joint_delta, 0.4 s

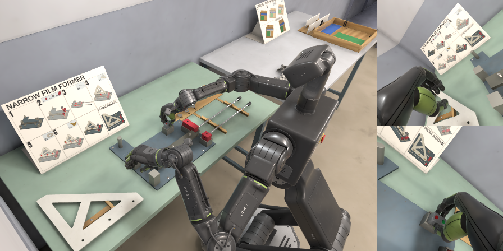R joints 83 -3 -88 69 47 -82 81, 570 97 68, 0 0 -100, 99 -11 0, 16, tips 15 33 123, 23 64 125, 6 64 124, -10 40 62, -21 39 56. L joints -5 57 37 130 51 -81 14, 414 450 190, 33 18 -93, -94 -3 -34, 18, tips 15 -30 124, 21 -63 125, 4 -63 126, -12 -64 122, -28 -66 110. Torso joints 365. Base. Camera -91 891 980, 42 -62 -67, -80 -59 5

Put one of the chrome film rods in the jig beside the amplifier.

R490495484486500517505485t504533484i497480493m499482492r500501496l500501497 L500500496497498503499499t500500500i500500500m500499499r500500500l500500500 B500500500
